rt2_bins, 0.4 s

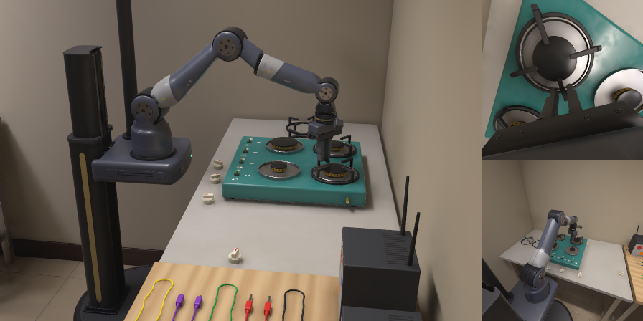R 657 -66 949, 0 0 -100, -71 -71 0, 19. Base. Camera 634 -1807 1650, -13 91 -38, 99 14 0

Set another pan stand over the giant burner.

0 122 177 149 128 128 128 202 128 128 128
